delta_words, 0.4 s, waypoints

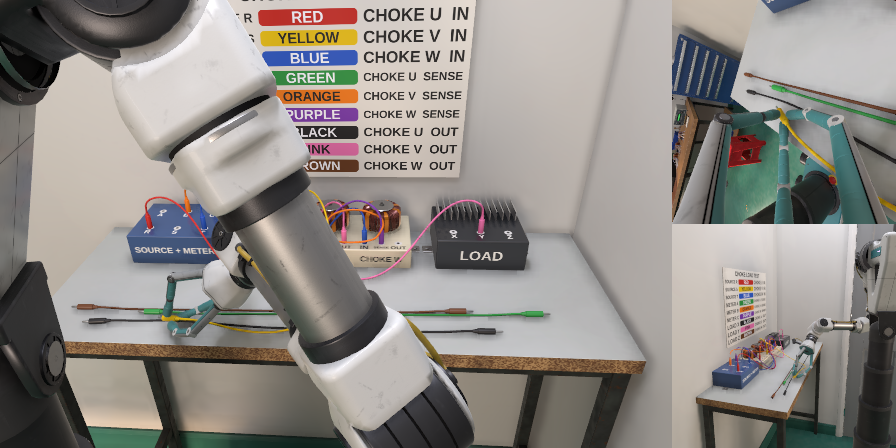R -306 589 708, -72 64 25, 61 77 -21, 9, tips 0 -13 199, 8 5 200, -8 5 200. Base. Camera 616, -2 50 87, 100 3 0

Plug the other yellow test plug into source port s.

R left 4 up 44 away 14 tipnear 1 ccw 8 tipright 6 close 9t500512496i483491493m516492493 B500500500
